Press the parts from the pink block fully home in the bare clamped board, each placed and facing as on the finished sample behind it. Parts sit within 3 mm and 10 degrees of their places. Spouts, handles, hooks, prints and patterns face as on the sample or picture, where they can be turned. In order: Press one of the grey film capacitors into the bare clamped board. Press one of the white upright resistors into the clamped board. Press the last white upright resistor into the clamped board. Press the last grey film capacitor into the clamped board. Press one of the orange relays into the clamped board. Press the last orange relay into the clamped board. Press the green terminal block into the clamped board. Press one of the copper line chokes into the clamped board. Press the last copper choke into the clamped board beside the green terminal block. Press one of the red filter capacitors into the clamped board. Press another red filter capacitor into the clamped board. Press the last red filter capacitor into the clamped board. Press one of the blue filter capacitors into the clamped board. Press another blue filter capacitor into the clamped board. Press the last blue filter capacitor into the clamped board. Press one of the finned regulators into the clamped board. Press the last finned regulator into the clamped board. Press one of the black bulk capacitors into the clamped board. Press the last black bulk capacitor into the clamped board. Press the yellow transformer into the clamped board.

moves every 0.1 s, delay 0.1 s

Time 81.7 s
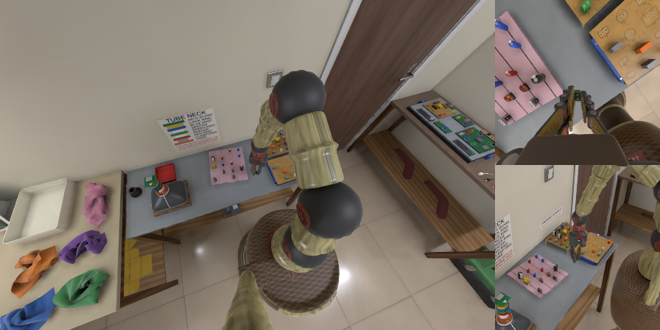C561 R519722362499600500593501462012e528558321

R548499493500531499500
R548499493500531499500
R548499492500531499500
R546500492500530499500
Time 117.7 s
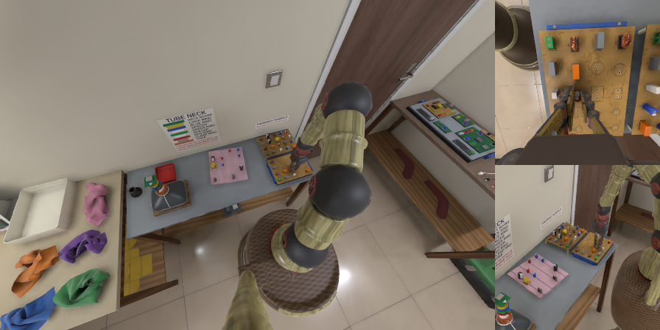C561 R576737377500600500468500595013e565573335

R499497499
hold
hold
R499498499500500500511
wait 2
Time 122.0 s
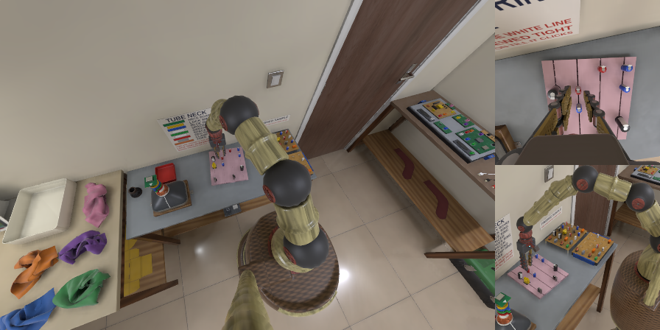C561 R460730399500600500598500518027e498584336

hold
hold
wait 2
R503498499
hold
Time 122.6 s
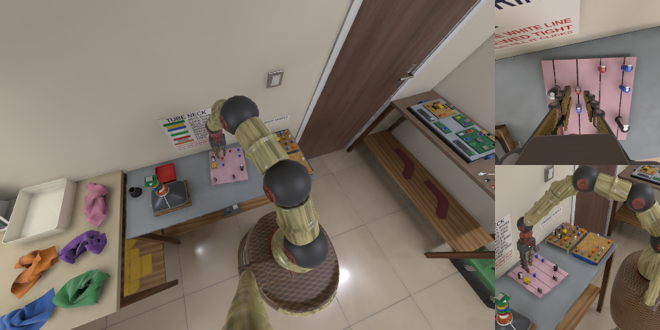C561 R460730399500600500598500518027e498584336

hold
hold
R500502500
R500507500
R501512499
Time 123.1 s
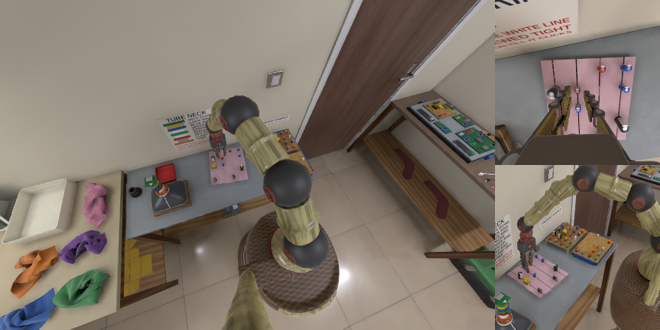C561 R460731399500600500598500518027e498584336

R501515499
R501513500
R501510500500500500473
R501506499
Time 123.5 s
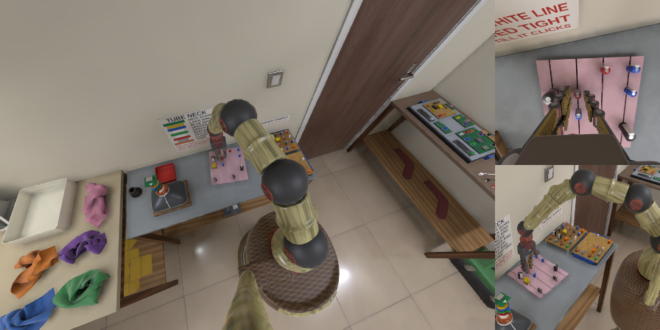C561 R460737399500600500598500518027e497589338

R501503499
hold
hold
hold
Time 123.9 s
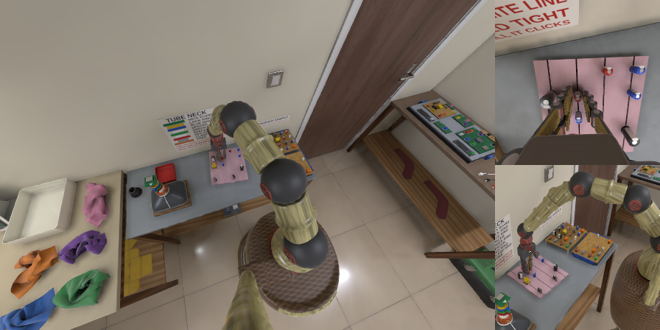C561 R460740399500600500598500518018e496591339

R501498499
hold
hold
R501493499
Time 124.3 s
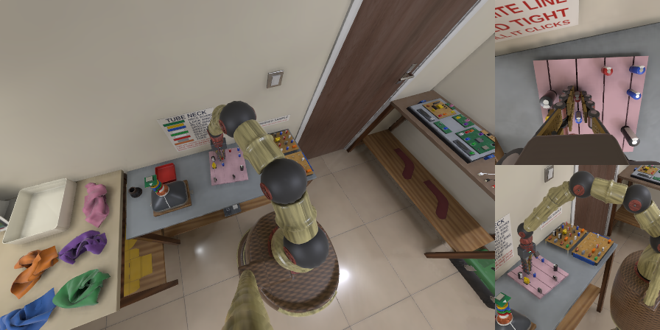C561 R460740399500600500598500518014e496591339

R501485499
R502472499
R503462499500498500500
R510463499500493500500
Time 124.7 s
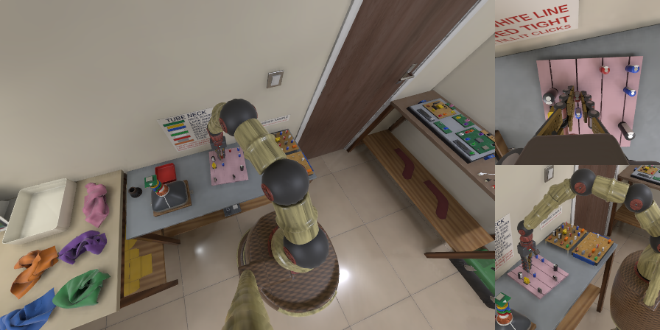C561 R461734398500600500598500518013e497586337

R521472498499487500500
R535485498499483500500
R546494498499482500500
R552498496500482500500
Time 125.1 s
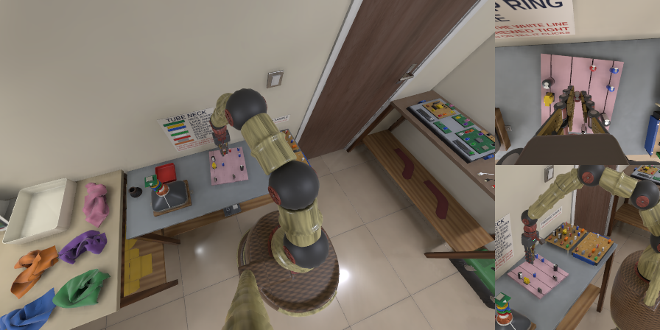C561 R469722399500600500594500534013e504577334

R553498496500481499500
R553498496500481499500
R553499496500481499500
R554499496500482499500
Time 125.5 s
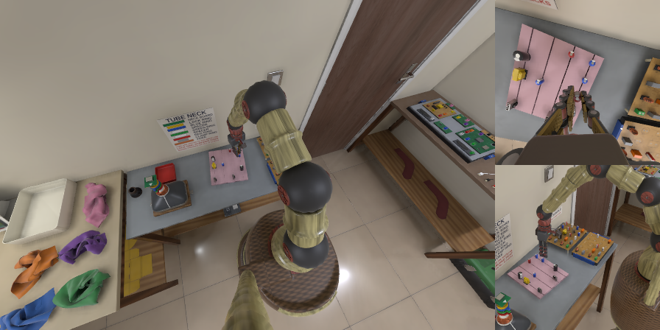C561 R490722397499600500581501559013e515572334

R554498497500482499500
R554498496500481500500
R553499496501481500500
R553499497501481499500
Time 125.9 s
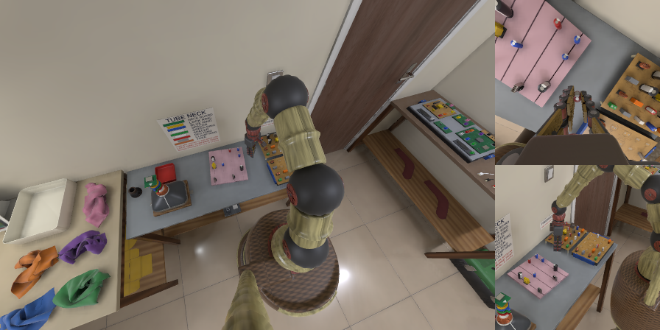C561 R513722395499600499561501579013e528568334

R553498497500481499500
R554498497500481499500
R554499496500482499500
R553499496500482499500
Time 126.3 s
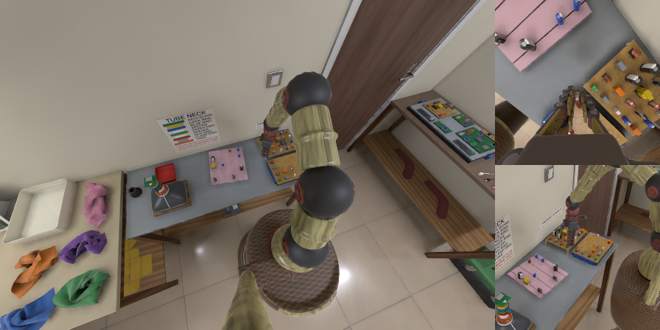C561 R536722394499600500537500593013e540567334

R553498496500481499500
R553498496500481499500
R553498497500481499500
R552498497500481499500
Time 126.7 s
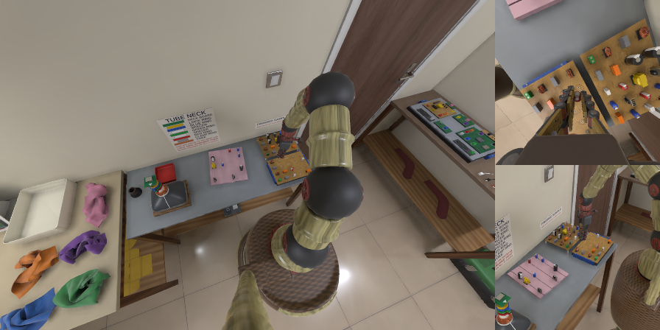C561 R558723392499600500510501600013e553566334

R551499497500482499500
R545501497501482499500
R536505497501482499500
R522514498500486499500
